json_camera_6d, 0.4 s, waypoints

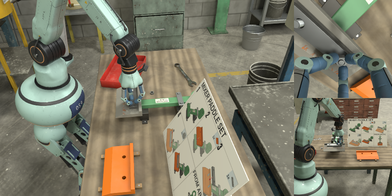R -59 10 1062, 5 78 63, 33 58 -75, 14, tips 0 -17 145, 11 6 146, -13 8 144. Base. Camera 783, -4 -78 -62
{"arm": {"position": [-0.059, 0.010, 1.062], "rotation": [0.941, -0.249, 0.228, 0.334, 0.576, -0.746], "gripper": 0.014, "thumb": [0.000, -0.017, 0.145], "index": [0.011, 0.006, 0.146], "middle": [-0.013, 0.008, 0.144]}, "base": [0.000, 0.000, 0.000]}

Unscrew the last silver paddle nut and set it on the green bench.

{"arm": {"position": [-0.062, 0.010, 1.062], "rotation": [0.333, -0.601, 0.727, 0.942, 0.175, -0.286], "gripper": 0.000, "thumb": [0.000, -0.006, 0.140], "index": [-0.004, -0.003, 0.136], "middle": [-0.002, 0.003, 0.138]}, "base": [0.000, 0.000, 0.000]}
